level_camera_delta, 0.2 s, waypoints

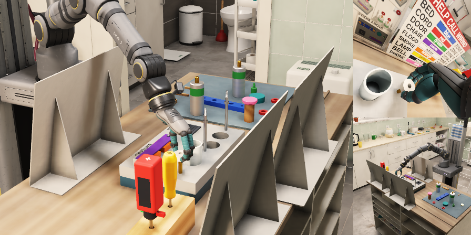R 2 577 1138, 2 100 2, 55 1 -84, 27, tips 13 19 105, 20 58 106, 5 57 105. Base. Camera 689, -1 39 92, 100 1 0

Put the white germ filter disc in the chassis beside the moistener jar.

R498510501498501499485t501516496i499491497m500493497 B500499500
